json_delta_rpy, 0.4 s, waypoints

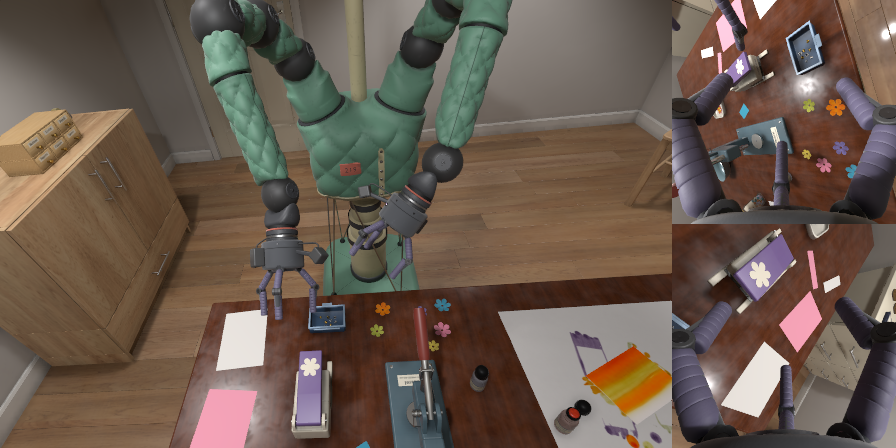R 714 -190 150, 76 0 -65, 65 1 76, 102. L 606 -18 176, 33 -62 -71, -93 -9 -35, 102. Camera 1111 -36 732, -75 -6 -66, 1 100 -10

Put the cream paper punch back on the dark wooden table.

{"done": true}
